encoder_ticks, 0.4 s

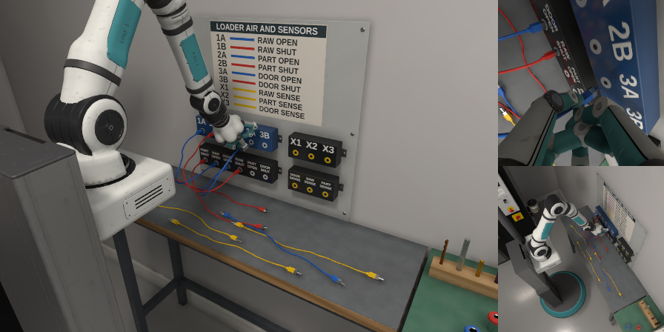R joints -6 30 128 20 -16 60, 610 35 1127, 61 -3 -79, 20 -96 19, 14, tips 0 -8 146, -14 4 120, 15 22 108, -7 7 148, 20 7 92. Torso joints 933. Base. Camera -322 -642 1646, 73 51 -46, 56 -83 -4
1980,2387,3503,2271,1869,2730,14,0,-8,146,-14,4,120,15,22,108,-7,7,148,20,7,92,933,0,0,2048

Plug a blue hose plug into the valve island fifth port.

2001,2398,3520,2098,1794,2841,0,0,0,141,-15,5,118,16,22,108,-1,-8,138,20,7,93,933,0,0,2048
